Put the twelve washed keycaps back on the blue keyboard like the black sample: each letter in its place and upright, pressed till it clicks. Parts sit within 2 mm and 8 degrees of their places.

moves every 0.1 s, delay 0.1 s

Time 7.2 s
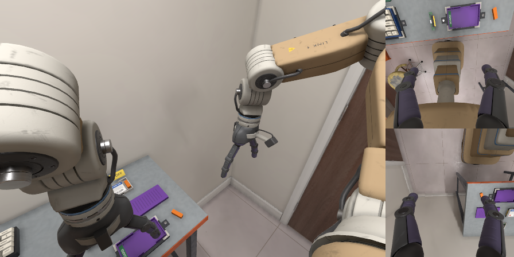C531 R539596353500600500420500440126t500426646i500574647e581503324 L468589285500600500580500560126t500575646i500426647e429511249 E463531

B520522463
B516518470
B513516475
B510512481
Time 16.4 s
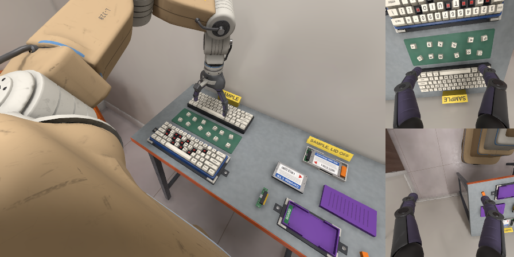C550 R629588202500600500434500575126t500426646i500574647e603496158 L516613372500600500427500569110t500563646i500437647e469522353 E548550

L485508510500530500500t500494500i500511500e494507503
L484509511500534500500t500494500i500512500e492512504
L483511512500537500500t500494500i500513500e491513504
L482511513501538500500t500493500i500512500e492511503
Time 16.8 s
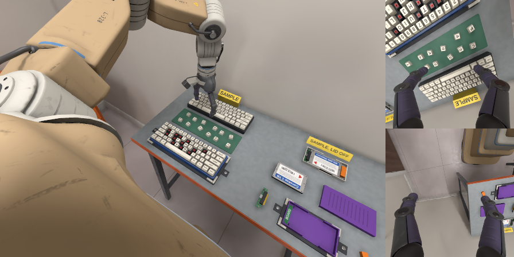C550 R629589202500600500434500575126t500426646i500574647e603496158 L511618377500600500464500593088t500555646i500450646e465526355 E548550

L482510513501539500500t500492500i500512500e492511503
L481511512500539500500t500492500i500512500e491511503
L482511511500537500500t500492500i500512500e494511502
L483510512500536500500t500492500i500512500e494509502
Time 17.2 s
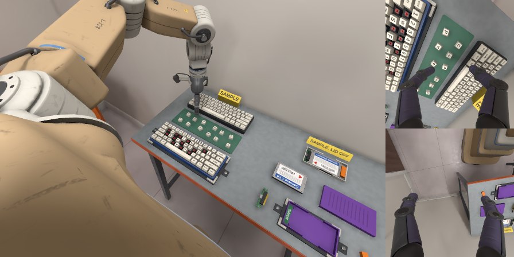C550 R629589202500600500434500575126t500426646i500574647e604496158 L503623382500600500518500598064t500546646i500465647e461530356 E548550

L486508511501532500500t500491500i500512500e497510501
L487508509501528500500t500488500i500506500
L489506507500523500500t500488500i500505500
L492505505500518500500t500488500i500504500
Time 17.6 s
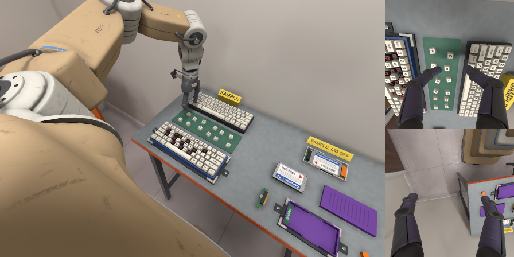C550 R629588202500600500434500575126t500426646i500574647e603496158 L498627387500600500558500581040t500533646i500477647e459533356 E548550

L495510502501510500500t500498500i500502500e501511501
L498516499t500495498i500511497
L499515499t500495500i500501500
L500509499t500496501
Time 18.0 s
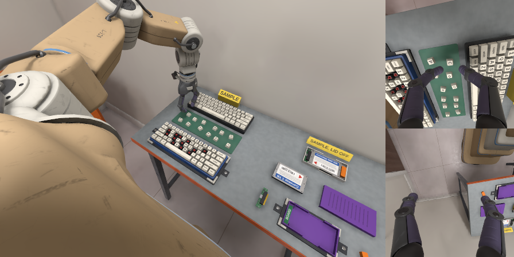C550 R629589202500600500434500575126t500426646i500574647e604496158 L496633388500600500568500573025t500525645i500484645e460537356 E548550

L499503499t500497501
L499500499500500500500
Lt500499500
hold
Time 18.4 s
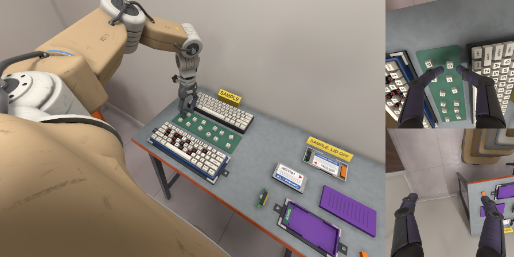C550 R629589202500600500434500575126t500426646i500574647e604496158 L496634388500600500568500573024t500521646i500481646e460538356 E548550

hold
hold
hold
L500498498
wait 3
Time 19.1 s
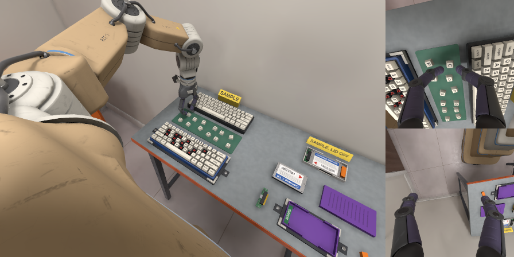C550 R629589202500600500434500575126t500426646i500574647e604496158 L497634388500600500568500573024t500521646i500481646e460538356 E548550

L499499499
L499502499500499500500
L499504499500498500500
L499504499500498500500
L499504498
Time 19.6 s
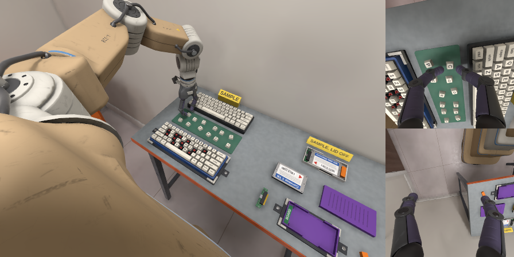C550 R629589202500600500434500575126t500426646i500574647e604496158 L496636388500600500566500575024t500521646i500481646e461539356 E548550

L500503498
L500502499
L499502499
L498503499
